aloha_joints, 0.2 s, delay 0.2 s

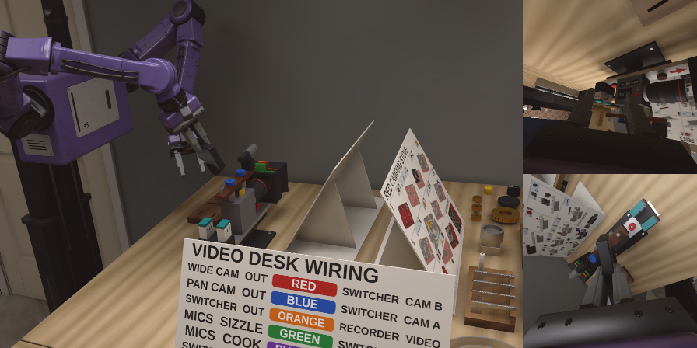R joints 142 35 39 101 124 56 53, 547 -126 336, 22 37 -90, -48 -76 -43, 15. L joints 135 21 31 137 -8 32 -59, 421 19 194, 48 -56 -67, 76 65 0, 50. Torso joints 811. Base. Camera 1198 -1226 755, -38 85 -37, 92 38 -8
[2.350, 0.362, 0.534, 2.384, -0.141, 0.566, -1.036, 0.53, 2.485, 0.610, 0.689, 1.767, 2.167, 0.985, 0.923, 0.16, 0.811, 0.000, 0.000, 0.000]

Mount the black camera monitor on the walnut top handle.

[2.349, 0.363, 0.534, 2.385, -0.142, 0.566, -1.037, 0.53, 2.495, 0.268, 0.587, 1.499, 2.195, 1.242, 1.401, 0.01, 0.811, 0.000, 0.000, 0.000]
